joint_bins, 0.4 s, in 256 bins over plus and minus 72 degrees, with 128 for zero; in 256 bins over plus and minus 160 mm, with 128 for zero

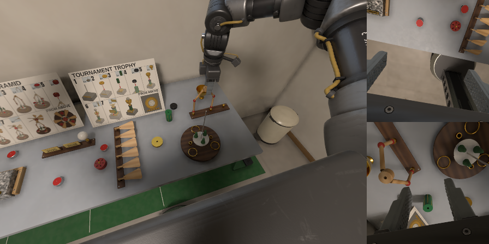R joints 110 29 -121 91 -69 18 -105, 572 -273 1039, -1 0 -100, -96 26 1, 46. L joints -27 140 32 101 -74 41 133, 472 422 1250, 0 0 -100, 0 -100 0, 110. Torso joints 805. Base. Head -17 54. Camera 121 -22 1491, 55 -17 -81, -30 -96 0

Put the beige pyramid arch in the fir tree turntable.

118 118 120 91 133 138 80 107 128 128 128 128 128 128 128 255 127 128 128 128 128 128
